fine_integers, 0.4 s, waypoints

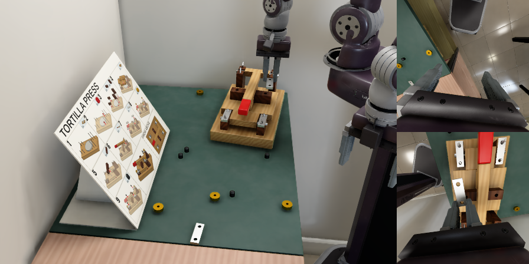R 79 -413 1022, 2 0 -100, 56 -83 1, 19. L 350 14 1056, 0 0 -100, 0 100 0, 94. Base. Camera 1078 224 1602, -61 -57 -56, -68 73 -1
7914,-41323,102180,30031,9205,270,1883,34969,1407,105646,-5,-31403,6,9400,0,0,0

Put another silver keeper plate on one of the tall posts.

-1075,-45985,103605,30573,7573,150,0,34959,1418,105653,-5,-31418,14,9400,0,-7,5
